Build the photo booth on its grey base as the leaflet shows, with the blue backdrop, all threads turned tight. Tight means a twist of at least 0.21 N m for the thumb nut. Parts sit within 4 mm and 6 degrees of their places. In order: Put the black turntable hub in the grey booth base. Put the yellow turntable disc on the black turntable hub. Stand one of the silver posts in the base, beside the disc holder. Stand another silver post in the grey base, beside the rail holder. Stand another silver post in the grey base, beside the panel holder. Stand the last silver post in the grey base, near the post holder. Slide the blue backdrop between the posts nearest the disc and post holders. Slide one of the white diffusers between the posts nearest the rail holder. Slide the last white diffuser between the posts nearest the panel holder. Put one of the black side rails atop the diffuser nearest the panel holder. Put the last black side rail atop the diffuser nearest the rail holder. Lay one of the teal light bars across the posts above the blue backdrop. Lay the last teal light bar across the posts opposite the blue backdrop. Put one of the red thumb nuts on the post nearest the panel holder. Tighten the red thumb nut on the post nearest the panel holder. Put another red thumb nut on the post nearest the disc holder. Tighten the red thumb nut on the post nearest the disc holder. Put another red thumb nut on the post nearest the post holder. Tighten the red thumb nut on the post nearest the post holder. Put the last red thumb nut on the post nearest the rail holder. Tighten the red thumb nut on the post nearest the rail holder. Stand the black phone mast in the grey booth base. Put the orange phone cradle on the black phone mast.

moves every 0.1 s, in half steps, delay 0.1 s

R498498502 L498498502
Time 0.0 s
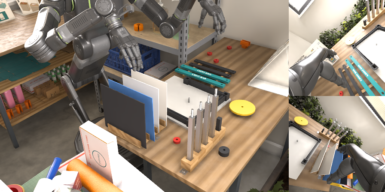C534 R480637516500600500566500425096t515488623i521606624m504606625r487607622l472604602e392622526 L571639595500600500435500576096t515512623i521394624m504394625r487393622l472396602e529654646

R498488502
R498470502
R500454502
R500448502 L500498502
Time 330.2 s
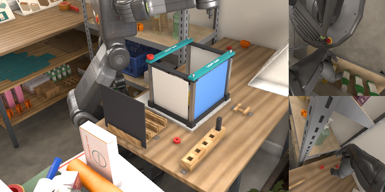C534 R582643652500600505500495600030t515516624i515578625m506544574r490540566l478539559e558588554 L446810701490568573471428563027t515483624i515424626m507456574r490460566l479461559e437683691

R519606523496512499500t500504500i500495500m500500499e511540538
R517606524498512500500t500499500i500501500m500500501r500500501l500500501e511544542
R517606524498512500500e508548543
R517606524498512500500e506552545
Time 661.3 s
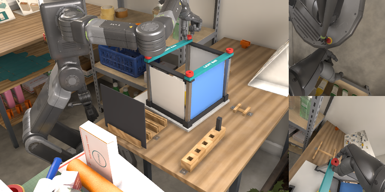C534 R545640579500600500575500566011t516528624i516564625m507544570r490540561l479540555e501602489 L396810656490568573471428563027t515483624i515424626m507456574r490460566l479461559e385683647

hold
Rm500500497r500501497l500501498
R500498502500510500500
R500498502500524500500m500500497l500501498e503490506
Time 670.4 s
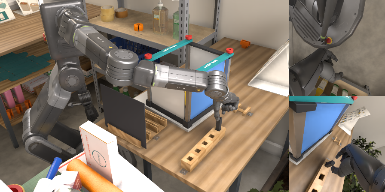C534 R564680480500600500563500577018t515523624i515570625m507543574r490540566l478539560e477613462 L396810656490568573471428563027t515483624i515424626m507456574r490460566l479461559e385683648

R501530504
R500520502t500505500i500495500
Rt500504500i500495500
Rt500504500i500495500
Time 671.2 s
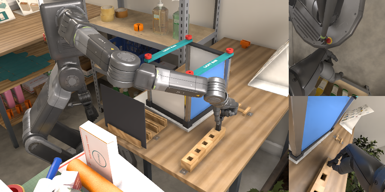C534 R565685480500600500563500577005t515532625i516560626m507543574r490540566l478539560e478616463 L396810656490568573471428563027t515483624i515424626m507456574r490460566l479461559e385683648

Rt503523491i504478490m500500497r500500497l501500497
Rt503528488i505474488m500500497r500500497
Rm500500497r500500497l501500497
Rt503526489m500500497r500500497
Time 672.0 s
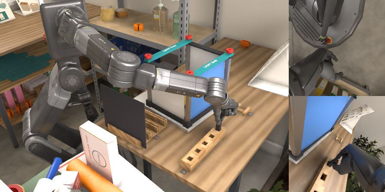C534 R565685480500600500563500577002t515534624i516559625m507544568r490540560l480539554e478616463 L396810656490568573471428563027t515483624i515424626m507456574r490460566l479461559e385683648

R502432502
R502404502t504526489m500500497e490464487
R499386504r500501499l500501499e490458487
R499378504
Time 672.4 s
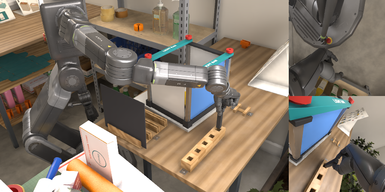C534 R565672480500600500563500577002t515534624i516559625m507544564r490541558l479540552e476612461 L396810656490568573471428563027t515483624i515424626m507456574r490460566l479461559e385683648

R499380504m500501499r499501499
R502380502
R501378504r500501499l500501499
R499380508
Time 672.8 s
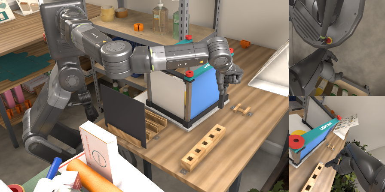C534 R564648480500600500563500577002t515534624i516559625m507545563r490541557l479541551e475605459 L396810656490568573471428563027t515483624i515424626m507456574r490460566l479461559e385683648

R496380516
R486388532500502502500
R475404555500508502500
R461426580500516500500
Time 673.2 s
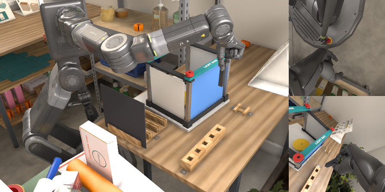C534 R563625484500600500564500577002t515534624i516559625m507545563r490542556l478542551e477601461 L396810656490568573471428563027t515483624i515424626m507456574r490460566l479461559e385683647

R451452594500524500500
R444474602500528500500
R443490607500526500500
R447498608502526500500e489496494
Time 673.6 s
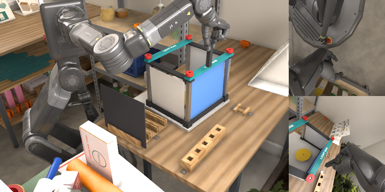C534 R553617502500600499576500565002t515534624i516559625m507545563r490542556l478542551e472600458 L396810656490568573471428563027t515483624i515424626m507456574r490460566l479461559e385683648

R451500612502524502500e503492504
R457498613502524502500e520490513
R462500618500524502500e537490525
R470500619502526500500
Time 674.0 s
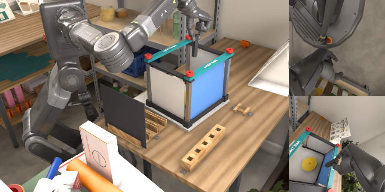C534 R543617523500600499585500552002t515534624i516559625m507545563r490542556l478542551e473599458 L396810656490568573471428563027t515483624i515424626m507456574r490460566l479461559e385683647

R478500622500526500500
R488500621500524500500
R494500622500524500500
R498500623502524500500e573472590
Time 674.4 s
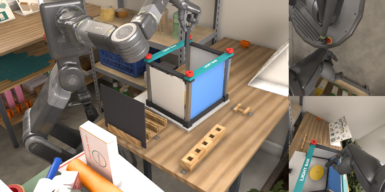C534 R539617547500600499593500537002t515534624i516559625m507545563r490542556l478542551e485596468 L396810656490568573471428563027t515483624i515424626m507456574r490460566l479461559e385683647

R494498622500526500500
R484494619500528500500
R474492603500532500500
R469492568500536500500
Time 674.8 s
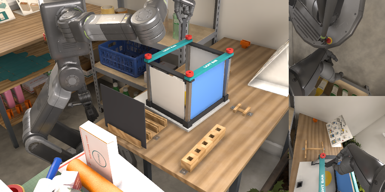C534 R537617570500600500598500519002t515534624i516559625m507545563r490542556l478542551e499590487 L396810656490568573471428563027t515483624i515424626m507456574r490460566l479461559e385683647

R469492534500540500500e517470557
R468490510500540500500e503456537
R466490501500542500500e494440529
R462488497500542500500e489434525
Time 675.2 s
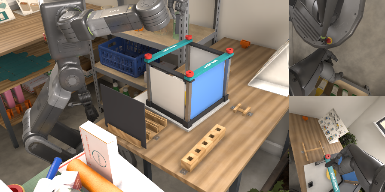C534 R531615577500600500600500493002t515534624i516559625m507545563r490542556l478542551e504584501 L396810656490568573471428563027t515483624i515424626m507456574r490460566l479461559e385683648

R461490493500540500500e483434522
R459488489500540502500e479434519
R459490487500540502500e475434519
R461492487500542502500e475436523
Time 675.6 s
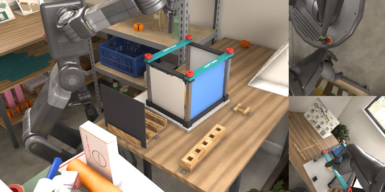C534 R523613575500600500594500465002t515534624i516559625m507545563r490542556l478542551e501571505 L396810656490568573471428563027t515483624i515424626m507456574r490460566l479461559e385683647

R463500487498542500500e472438527
R467506490498540500500e472442529
R469514490500540502500e472446529
R469524490500536502500e476458527
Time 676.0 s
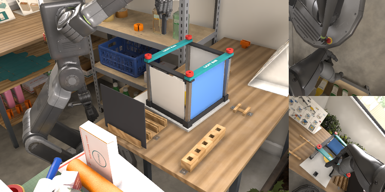C534 R515614573500600499580499440002t515534624i516559625m507545563r490542556l478542551e495559509 L396810656490568573471428563027t515483624i515424626m507456574r490460566l479461559e385683647

R469542488500530502500e482470526
R473574490500518500500e497492524
R479600491e517516524
R489616494500500502500e533538527
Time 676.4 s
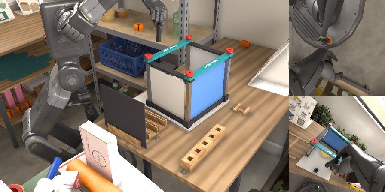C534 R509625571500600500568500427002t515534624i516559625m507545563r490542556l478542551e492553514 L396810656490568573471428563027t515483624i515424626m507456574r490460566l479461559e385683647

R496618497
R502620500e544568530
R502618500
R502612500t505526489r499501500
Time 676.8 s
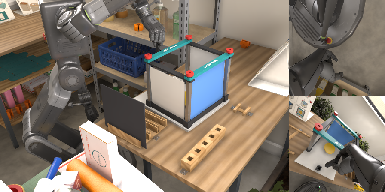C534 R508648570499600499569500427002t515534624i516559625m507545563r490542556l478542551e499562520 L396810656490568573471428563027t515483624i515424626m507456574r490460566l479461559e385683647

R500602500
R500584498
R500566498
R500548500e513544510
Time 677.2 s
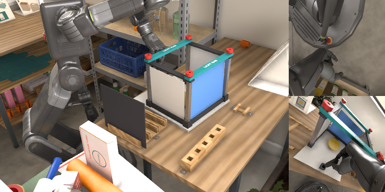C534 R508667570499600499569500427002t516534624i516559625m507545563r490543556l478542551e506576526 L396810656490568573471428563027t515483624i515424626m507456574r490460566l479461559e385683647

R500538500e512548502
Re509532495 Le500500500
R502506498
hold
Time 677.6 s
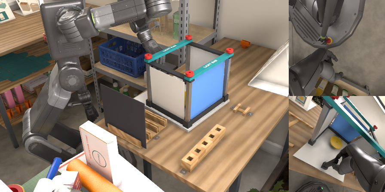C534 R508674570499600499569500427002t516534624i516559625m507545563r490543556l478542551e508584527 L396810656490568573471428563027t515483624i515424626m507456574r490460566l479461559e385684648

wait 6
R500500498
hold
hold
hold
hold
R496500497499498496500
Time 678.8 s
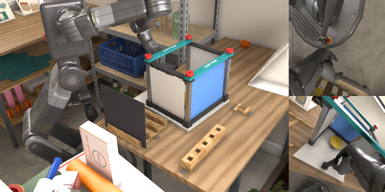C534 R508674570499600500569500427002t516534624i516559625m507545563r490543556l478542551e508584526 L396810656490568573471428563027t515483624i515424626m507456574r490460566l479461559e385683647

R494502497497498494500
R494508497
R498510498
R500512498
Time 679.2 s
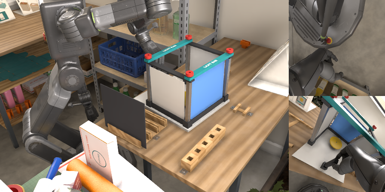C534 R507675569502600498569497428002t516534624i516559625m507545563r490543556l478542551e508584528 L396810656490568573471428563027t515483624i515424626m507456574r490460566l479461559e385683647

R502512500
R502512500
R502512500
R500512500e504516497
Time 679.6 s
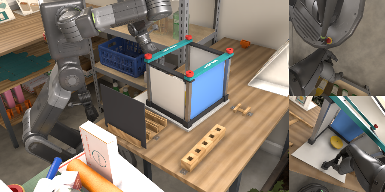C534 R508678569502600498569497428002t516534624i516559625m507545563r490543556l478542551e509586528 L396810656490568573471428563027t515483624i515424626m507456574r490460566l479461559e385683647

R500512500e504520497 Le500500500
R500512498t503526489e505522493
R502512498e503522494
R502510500e503520496
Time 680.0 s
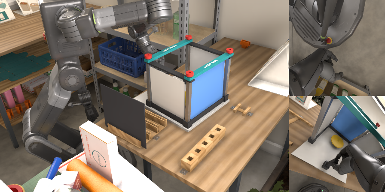C534 R507680569502600498569497428002t516534624i516559625m507545563r490543556l478542551e509590528 L396810656490568573471428563027t515483624i515424626m507456574r490460566l479461559e385683647

R502512500
R500512500
R500512500
R500512500
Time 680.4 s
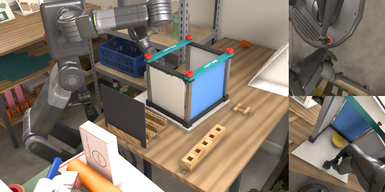C534 R507683569502600498569497428002t516534624i516559625m507545563r490543556l478542551e510593528 L396810656490568573471428563027t515483624i515424626m507456574r490460566l479461559e385683647

R500510498
hold
R502500500
R502500500
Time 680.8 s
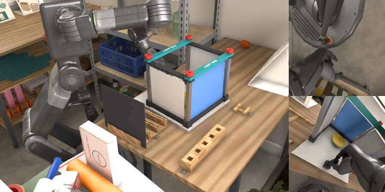C534 R507684569502600498569497428002t516534624i516559625m507545563r490543556l478542551e510594528 L395810656490568573471428563027t515483624i515424626m507456574r490460566l479461559e385683647

hold
hold
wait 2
Rt502521492i504479491
R500500498t500508498i501492498
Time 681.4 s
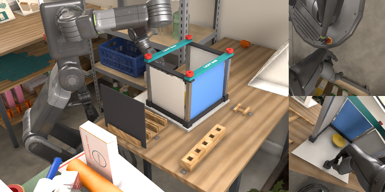C534 R508683569502600498569497428002t516534624i516559625m507545563r490543556l478542551e510594528 L396810656490568573471428563027t515483624i515424626m507456574r490460566l479461559e385683647

Rt500499500i499500500
Rt500499500i498501500
Rt500499500i499502500
Rt501498500
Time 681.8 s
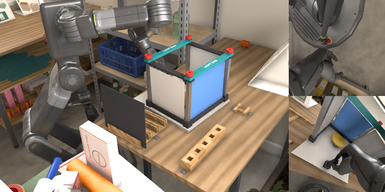C534 R507683569502600498569497428005t515532624i516561626m507545563r490543556l478542551e510594528 L396810656490568573471428563027t515483624i515424626m507456574r490460566l479461559e385683647

Rt501495500i500505500m500500501r500500501l500500501
Rt500494500i500506500m500499505r500499502l500498504
Rm500499504r500498506l501497504
Rm499499507r500499504l500499504
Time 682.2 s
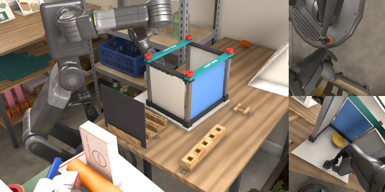C534 R507684569502600498569497428012t516528624i515566626m507544565r490542557l478541552e510594528 L396810656490568573471428563027t515483624i515424626m507456574r490460566l479461559e385683647

Rm499500504l500500502
Rm500501504r500500502l500500502
Rm500500502
Rm500500503r500500502l501500502
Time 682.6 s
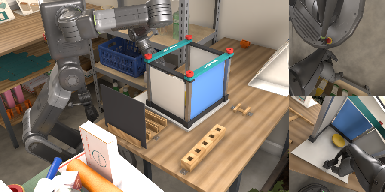C534 R507684569502600498569497428015t516526624i515568626m506544571r490541562l478539556e510594528 L396810656490568573471428563027t515483624i515424626m507456574r490460566l479461559e385683647

Rr500500502
Rm500500502r500500502l501500502
R502488500t500498501i500502500
R502462500r500499501
R502432500t500498500r500499501l500500501
R500406500
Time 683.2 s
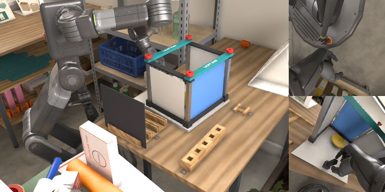C534 R508681569502600498569497428017t515524625i515570626m506543574r490541565l479539559e510592527 L396810656490568573471428563027t515483624i515424626m507456574r490460566l479461559e385683647

R500392500e483428474
R500386500
R502386500
R504386499e465414477
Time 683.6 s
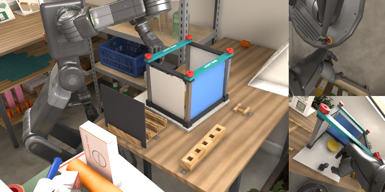C534 R507661569502600498569497428019t515523624i515570626m506543574r490540566l478539560e507579522 L396810656490568573471428563027t515483624i515424626m507456574r490460566l479461559e385683647

R513388496t500497500i500503500e459412472
R528394490500496500500e459426462
R545410482500488500500e460444450
R558432475500476500500e463460441
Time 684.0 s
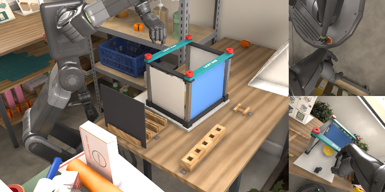C534 R510639568502600498570497429022t515521624i516572626m506543574r490540566l478539560e499564515 L396810656490568573471428563027t515483624i515424626m507456574r490460566l479461559e385683647

R570452471500466500500e473486432
R583466467500462500500e482514423
R592474462498460500500e490534420
R596482458498462500500e490538424
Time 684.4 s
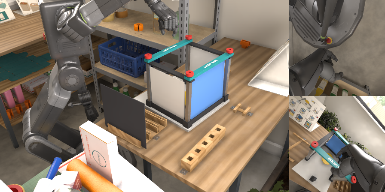C534 R523628563502600499583498444023t515520624i516573626m506543574r490540566l478539560e494560502 L396810656490568573471428563027t515483624i515424626m507456574r490460566l479461559e385683647

R600482459500460498500
R598484459500460498500
R598482459500460498500
R600482459500460498500
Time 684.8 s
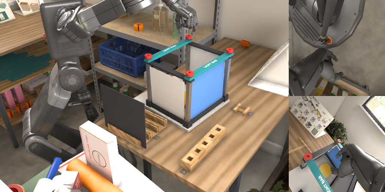C534 R542624555502600499595498468023t515520624i516573626m506543574r490540566l478539560e491567488 L396810656490568573471428563027t515483624i515424626m507456574r490460566l479461559e385683647

R600484461500462498500
R600484461500462498500e498522482
R596484462500462500500e503516492
R587484465500464498500
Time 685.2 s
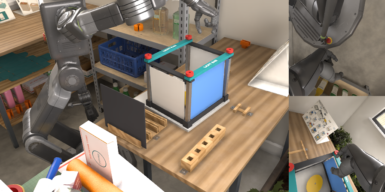C534 R561621546502600500600498494023t515520624i516573626m506543574r490540566l478539560e490573482 L396810656490568573471428563027t515483624i515424626m507456574r490460566l479461559e385683647

R576486472500470498500
R559490480500476498500
R538492489500484500500
R517496496
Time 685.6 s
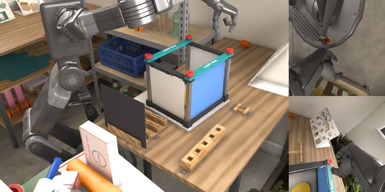C534 R576618539502600500599498515023t515520624i516573626m506543574r490540566l478539560e492576483 L396810656490568573471428563027t515483624i515424626m507456574r490460566l479461559e386683647

hold
hold
hold
hold
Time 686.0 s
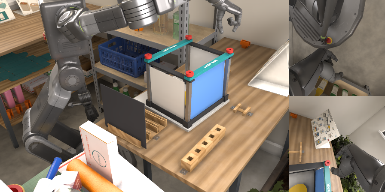C534 R578618539502600500598498519023t515520624i516573626m506543574r490540566l478539560e493576484 L396810656490568573471428563027t515483624i515424626m507456574r490460566l479461559e386683647

R499498504
R499498506
hold
hold
hold
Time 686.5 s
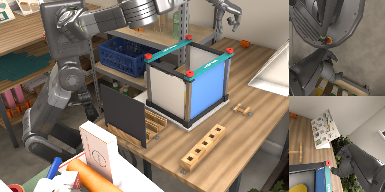C534 R578618539502600500598498518023t515520624i516573626m506543574r490540566l478539560e493576484 L396810656490568573471428563027t515483624i515424626m507456574r490460566l479461559e386683647

hold
B505501506
B516502519
B529505534
B540507547
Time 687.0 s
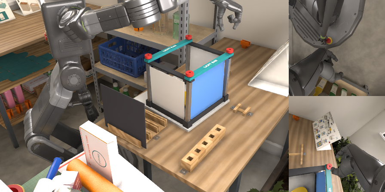C534 R582617546503600501598497522023t515520624i516573626m506543574r490540566l478539560e497576487 L396810657488568573468428562027t515483624i515424626m507456574r490460566l479461559e386683647

B550509559
B558511568
B562513573
B563513576
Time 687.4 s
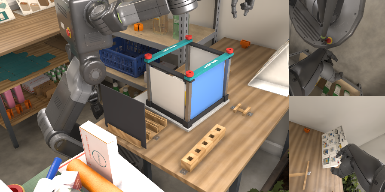C534 R605618590502600501592498539023t515520624i516573626m506543574r490540566l478539560e529576514 L402810666475568569458428555027t515483624i515424626m507456574r490460566l479461559e393683653

B562513575
B560512572
B555511565
B546509555
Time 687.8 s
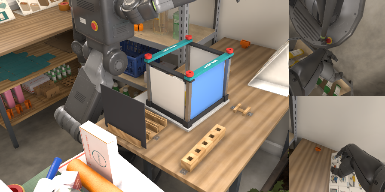C534 R620618646502600501582498558023t515520624i516573626m506543574r490540566l478539560e562576555 L405810677461568562447428545027t515483624i515424626m507456574r490460566l479461559e400683663

B536507543
B525504530
B512502515
hold
